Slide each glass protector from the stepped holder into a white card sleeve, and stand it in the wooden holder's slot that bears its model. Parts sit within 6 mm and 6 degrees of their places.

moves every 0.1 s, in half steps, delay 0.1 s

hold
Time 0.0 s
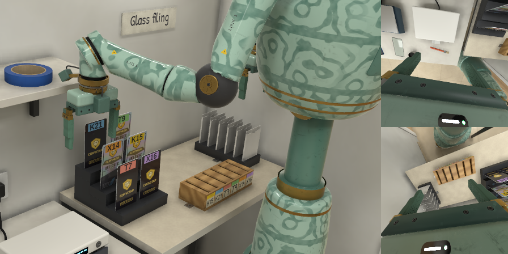C522 R561632650500600499429500430110e621587612 L452634544499600500571501570110e519583515

Re505500510
Re516502525
Re521502535
hold
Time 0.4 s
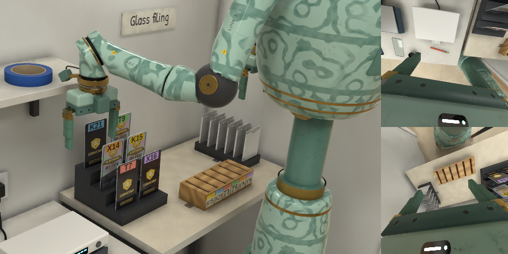C522 R561632650501600500429500430110e623588616 L452635544499600500571501570110e519583515

hold
hold
hold
B502494503
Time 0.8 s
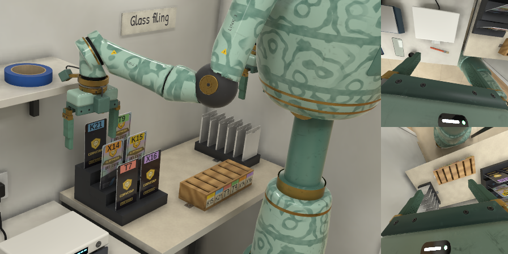C522 R561632650500600500429500430110e624588617 L452634544499600500571501570110e519583515

B506482511
B510471518
B511467520
B509472516
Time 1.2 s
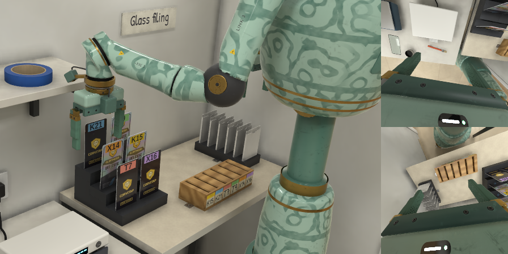C522 R562632659500600500432500427110e626588628 L458634548499600500568501573110e526583522

B505485508
hold
hold
hold
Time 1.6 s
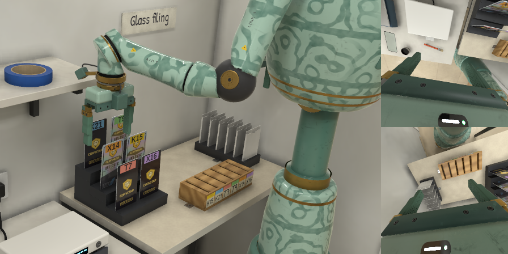C522 R562632661500600500433500426110e627588633 L459635549499600500567500574110e529583525

hold
hold
hold
L499500496
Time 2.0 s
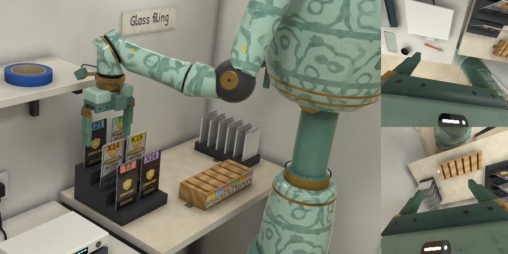C522 R563632663500600499433500426110e627588633 L460634551499600500567501574110e529583525

hold
hold
R503502505495510503500 L503488505504508501460
R504504509491520508500 L506474508508520500460
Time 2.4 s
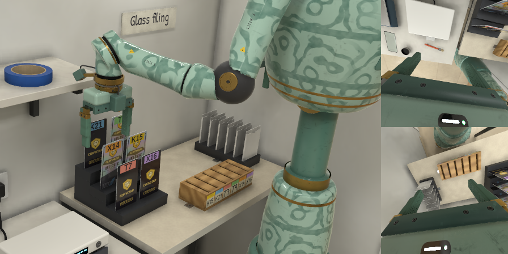C522 R563632662500600498431499428110e627588632 L460634550499600501569500573102e529583524

R503504511486534513500 L511458512513536499460
R501504513483544516500 L518446516516550501460
R500504515478552519500 L530444527517560499462
R501506517477556521500 L538448540513564498500
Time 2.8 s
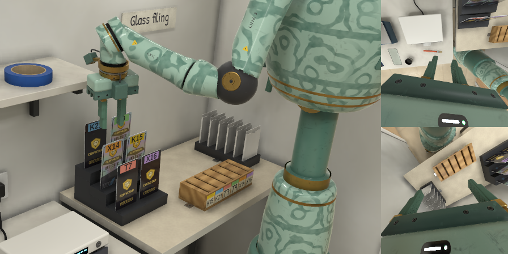C522 R563633665486598487413482454110e628588630 L464623554501599511589494545024e530582520

R503506520477558521500 L543456552507566496500
R504504522477558521500 L545464561504566495500e462478472
R502504521477558521500 L544470565497566495500e439466466
R500502521477558521500e514500481 L544478565491564495500e423460478
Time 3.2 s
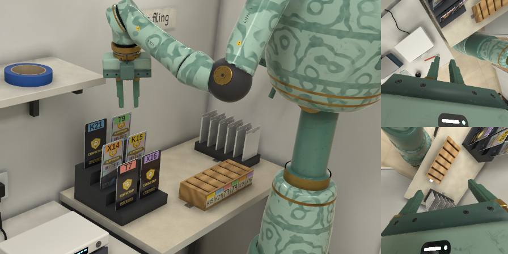C522 R563634670465592482407464499110e630588626 L473615566509599510600491497024e522578514

R502502521477556521500e529500492 L537484565486564498500e418462503
R504502524477556521500e529498487 L529486567482562503500e414460525
R507502525477558521500e517496476 L518486566476560510500e411456543
R505502524477558522500e523496478 L506486564474556518500e414454560
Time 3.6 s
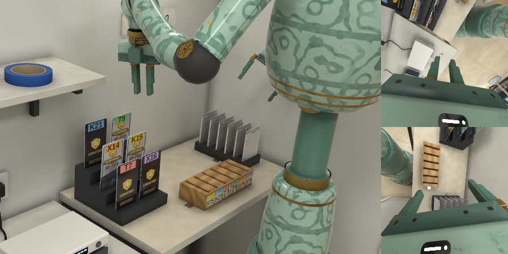C522 R564635674444582486423455544110e635587622 L480612580507599491589490455024e504569519

R505502524477556522500e523496478 L491482560472552523500e423454573
R505500524477556521500e525496480 L477478558471548529500e432452584
R507498525477558521500e529494479 L464472560469544537500e440446591
R511500526477558521500e522494475 L453466561469538541500e449442596
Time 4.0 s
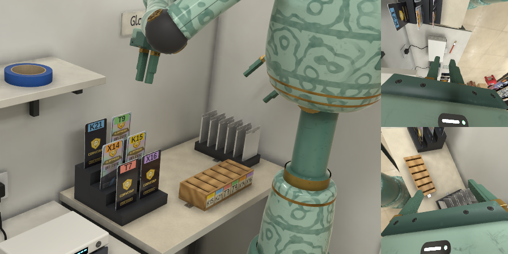C522 R565635680429570500457456579110e640586618 L475608592479593470569493428024e489559537

R514502531477558521500e515494475 L441454560470530546500e457436598
R517502536477558521500e514494481 L435448560474522547500e467430599
R523502542477558521500e517494486 L443450567483504537500e479428600
R528500546477556521500e517496490 L464462575497486518500e494434600
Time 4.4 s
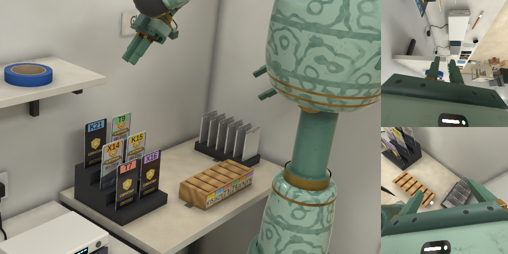C522 R568636688424561521502469595110e643585614 L462598606448575459560498420024e482544558

R535500545477556521500e512496489 L505488583515476490500e504454580
R535500545477558521500e506496487 L543510587532474470500e514484554
R536500542477556521500e502496486 L561518591540478462500
R536498535480552517500e503496488 L563516585541482460500
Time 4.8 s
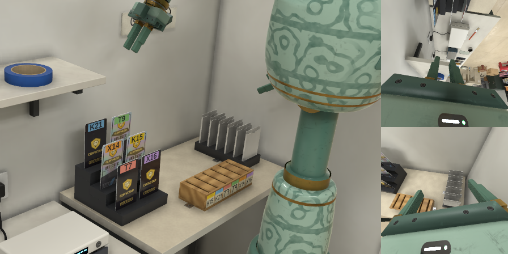C522 R576636698429555543545490589110e645584612 L467598625467588466573501432024e484539572

R528496527486540513500e504498493 L548510566532488470500
R518496518491526510500e503498497 L531506544520494481500
R508498509e501500498 L519504522512498489500
R503500503500504500500
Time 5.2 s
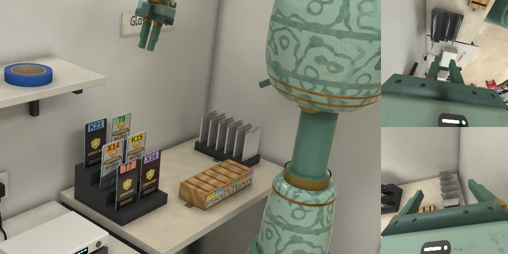C522 R580636702435554553563500577110e646584611 L475599635483596479577499436024e487541575

hold
R499498498500500500500
L500500500
R500500500
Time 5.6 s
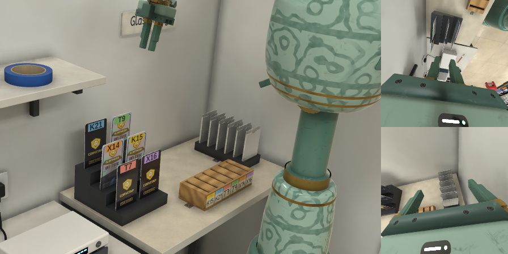C522 R580635702435554553564500577110e646584611 L475599635484597480577500436024e487541575

R500502500 L500502500
R500508500e503508503 L501508498e498506499
R500518500e503520503 L501518498e496514499
R502530499e502532501 L500530500e496526501
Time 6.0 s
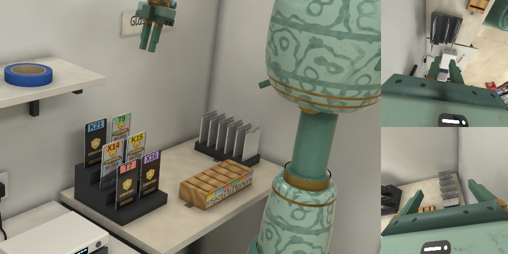C522 R580638702435554553564500577110e646586611 L475602635484597480577500436024e486543575

R500538500e500540500 L500538500e498534501
R500546500e499542502 L502546501e500542500
R500552500e503542505 L500552500e502544501
R500548500e503542503 L500548500e500542500
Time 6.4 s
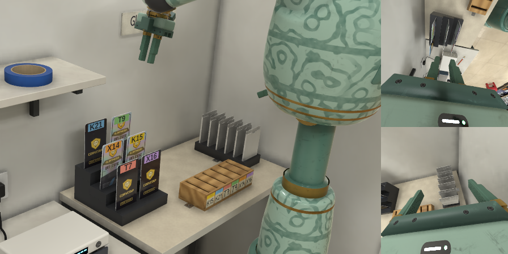C522 R580648702435554553563500577110e646595612 L475612635484597480577499436024e486552575

R500544500e499542502 L500544500e498542499
R501540498e499542498 L501540498e498540499
R501540498e499542498 L501540498e498540499
R502540499e500542500 L500540500e498540499
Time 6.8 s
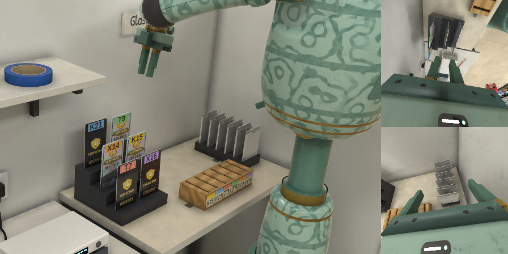C522 R580657702435554553564500577110e646604612 L475621635484597480577500436024e486560575

R502542501e499542502 L500542500e500540500
R500540500e500540500 L502540501e498540499
R500542500e500542500 L502542501e498540499
R500544500e500542500 L501542498e498540499
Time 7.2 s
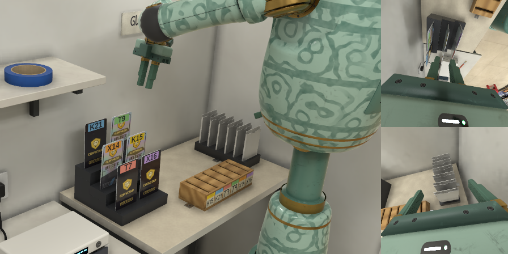C522 R580666702435554553564500577110e646613612 L475630636484597480577500436024e486569575

R500540500e500542500 L499540498e498540499
R501538498e500540500 L500538500e498540499
R501540498e500540500 L502540501e498538501
R500540500e500540500 L502540501e498538501
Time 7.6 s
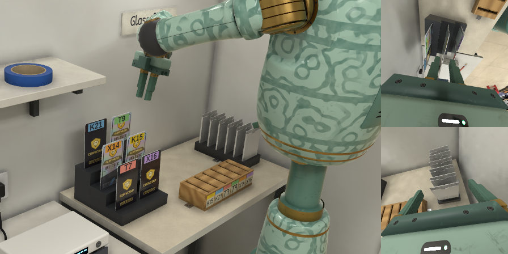C522 R580675702435554553564500577110e646622612 L475639635484597480577500436024e485578575

R500540500e500540500 L500540500e498540501
R500540500e500540500 L500540500e496540499
R501540498e500540500 L500540500e496538501
R500538500e500540500 L501538498e496538501
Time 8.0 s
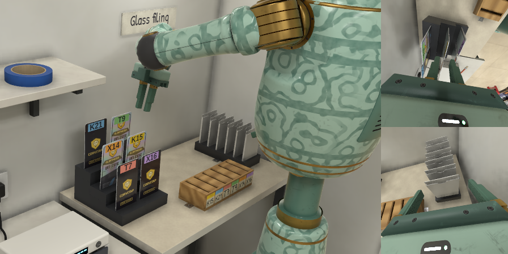C522 R580684702435554553564500577110e646631612 L475648635484597480577500436024e485586575

R500536500e500540500 L501536498e494536500
R502532501e499540498 L500532500e492534500
R502524499e497534495 L500522500e492526500
R500512500e499520498 L500512500e496514501
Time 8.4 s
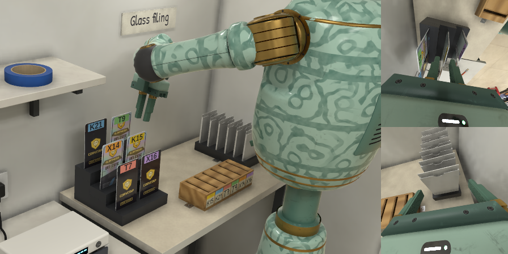C522 R580691702435554553563500577110e646639611 L475655635484597480577500436024e483593575

hold
hold
hold
hold
L501500498
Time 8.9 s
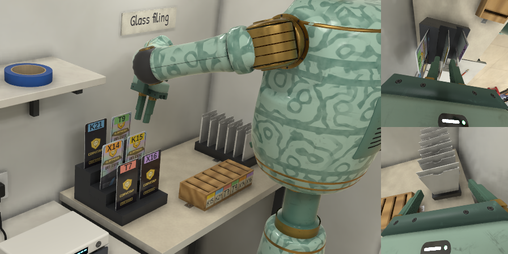C522 R580691702435554553564500577110e646639611 L475655636484597480577500436024e483594575

R498504501 L501506498
R490510505 L499518496499498502500
R480520513 L500536494
R467532520498500499500 L499554489501498502500
